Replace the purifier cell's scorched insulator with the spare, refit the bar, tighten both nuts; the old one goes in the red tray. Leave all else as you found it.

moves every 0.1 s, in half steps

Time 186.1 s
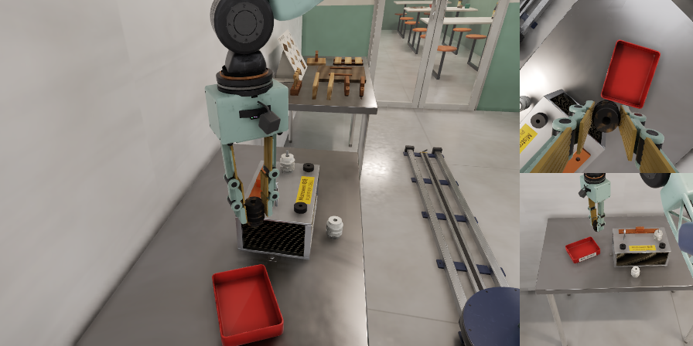C530 R495602382502600501407502463040e599470402

R468606421
R470600428
R477580444
R483556459
R493528480
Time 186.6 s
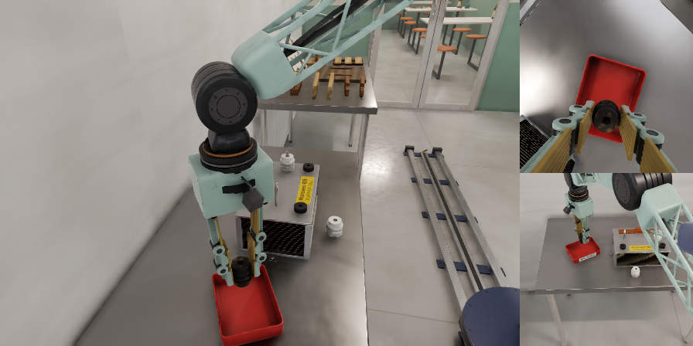C530 R488623366501600501407501463040e591489392

R498510495
hold
hold
R500530500
R500556500
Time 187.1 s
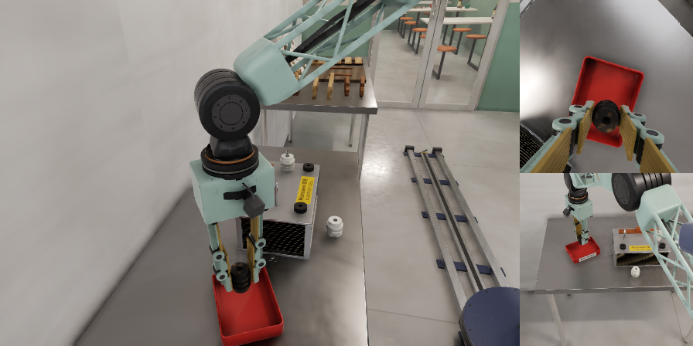C530 R488625365500600500407500463040e591490392

R498576499
R500564500
R500542500
R502524501499500502517
hold
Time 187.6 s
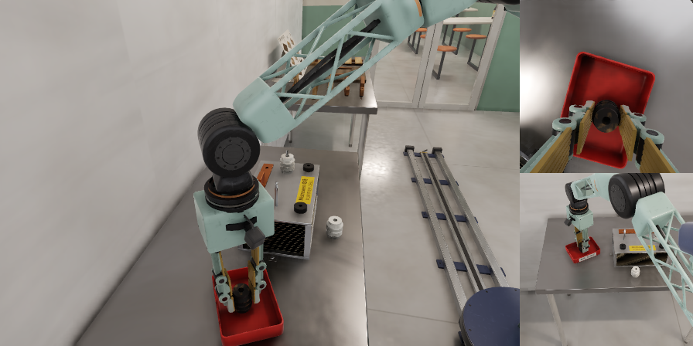C530 R488640365500600500407500463040e588498391

hold
hold
hold
hold
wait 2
R500486500
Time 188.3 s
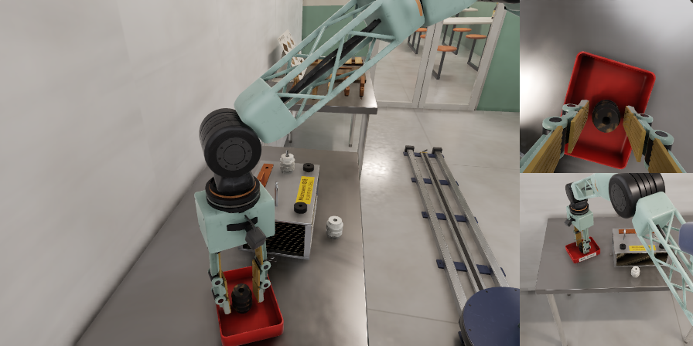C530 R488640365500600500407500463058e588497391

R500470500
R500448500
R503434503501498498510
R523416524501490498500
R547406546500482500500
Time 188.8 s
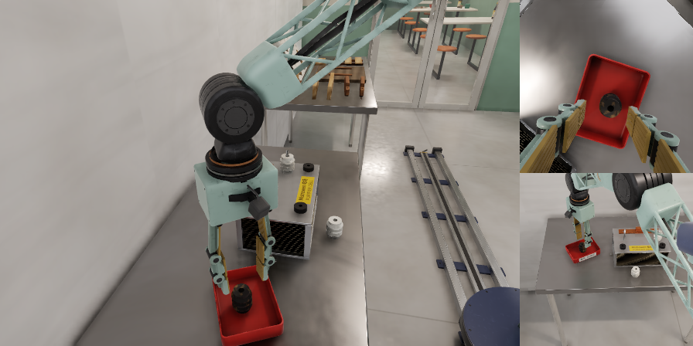C530 R491624368500600500409500459068e592488393

R563402559500478500500
R563402559501476498500
R565406559501476496500
R567410564502476494500
R575424572502476494500
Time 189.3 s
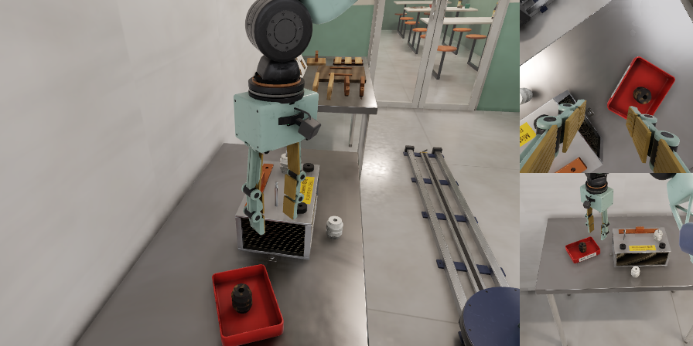C530 R507600384498600500420498441068e607459403

R580442576502476494500
R588462583501478496500
R591480586501478496500
R594494590502476494500
R594498590502476494500
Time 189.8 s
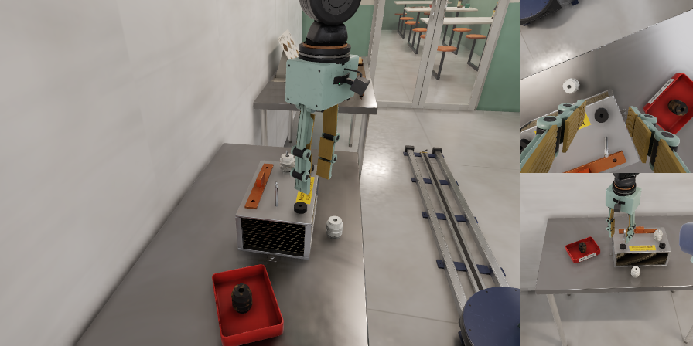C530 R528593403498600499432498427068e624439415

R592506589502476494500
R586518582502476494500
R561560558502476494500
R533600532502478494500
R511624511503478497500
